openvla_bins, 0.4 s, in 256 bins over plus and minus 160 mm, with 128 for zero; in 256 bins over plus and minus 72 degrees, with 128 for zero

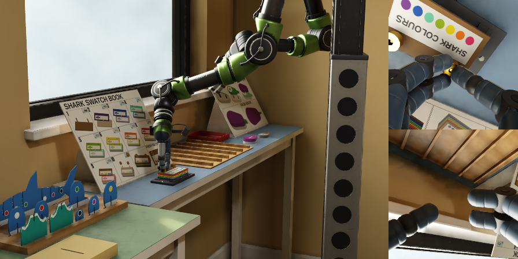R 63 -147 2340, -53 84 10, 21 24 -95, 27, tips 0 -22 129, 12 21 130, -12 22 130. L -100 118 1951, 0 98 17, -6 17 -98, 0, tips 0 6 142, 12 -9 146, -12 -9 145. Base. Camera 1270, 0 -98 -18

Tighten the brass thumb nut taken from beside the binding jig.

128 128 128 128 128 128 55 128 128 128 128 128 128 128 128 128 128 127 127 128 128 128 63 128 153 136 128 105 133 128 107 134 128 128 128
